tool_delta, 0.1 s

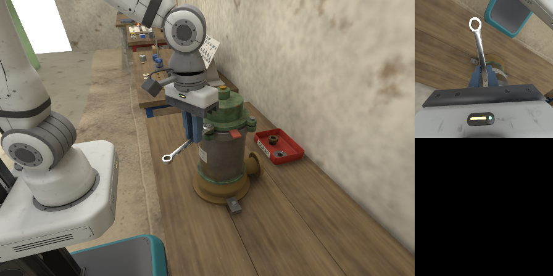R -36 290 423, 1 100 0, -77 1 64, 14. Base. Camera 582, -1 58 82, 100 2 0

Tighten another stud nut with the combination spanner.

R499516499498500521486 B500500500
